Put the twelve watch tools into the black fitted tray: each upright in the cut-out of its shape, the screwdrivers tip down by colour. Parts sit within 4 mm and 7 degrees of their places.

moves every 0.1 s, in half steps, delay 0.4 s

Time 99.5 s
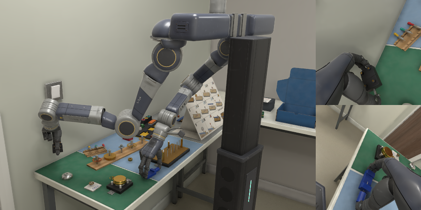C517 R495664531500600500435500424081t515500625i524596626m507596625r490540562l479539556e544589618 L392642540500600500534500406070t515500625i524415626m506414625r490457556l478458551e473602510

R502482500
R503462505
R505442513500498500500i500491501r499501499l500501498e492470529
R507426524e491458541
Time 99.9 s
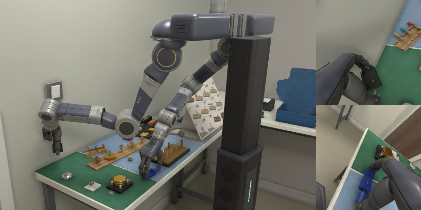C517 R495664531500600500435500424081t515500625i524596626m507596625r490540559l479539554e544589618 L392642540500600500534500406070t515500625i524415626m506414625r490457556l478458551e473602510

R512422541500496500500e499448553
R516426561500494500500m499491500r500501499l500501500e507436563
R517436573500494500500e516426569
R519446582500492500500
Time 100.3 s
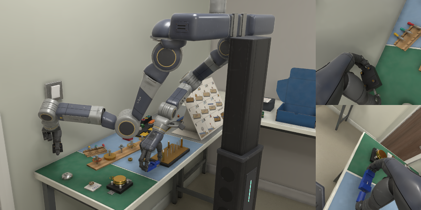C517 R496654533500600500436500423081t515500625i524596626m507596625r490542557l478541551e543586622 L392642540500600500534500406070t515500625i524415626m506414625r490457556l478458551e473602510

R520458588500492498500
R519464592500492498500
R519470594500492500500
R519474592502492500500 Lt502481500i499510499m500508499
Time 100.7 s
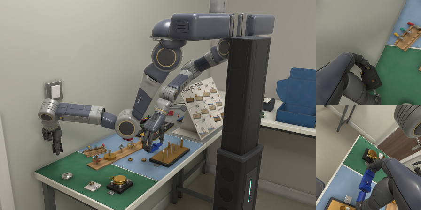C517 R498639546499600499439499421081t515500625i524596626m506596625r490543556l478542551e546572635 L392642540500600500534500406070t515500625i524415626m506414625r490457556l478458551e473602510

R519480584502492500500
R517486573500492500500
R511490554
R507492532500496498500
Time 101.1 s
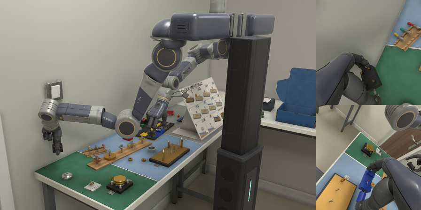C517 R502631567499600500444499417081t515500625i524596626m506596625r490543556l478542551e555553648 L392642540501600500534500406070t515500625i524415625m506414625r490457556l478458551e473602510

R507496516
R503498503500500500500
hold
hold
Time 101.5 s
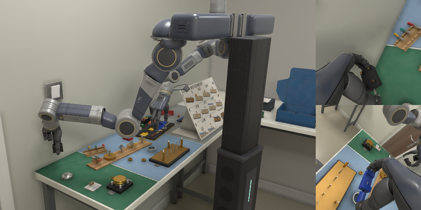C517 R505628582500600500448500414081t515500625i524596626m506596625r490543556l478542551e568545654 L392642540500600500534500406070t516500625i523414625m506414625r490457556l478458551e473602510

R502500498
hold
B501497503
B502489510
B505477522
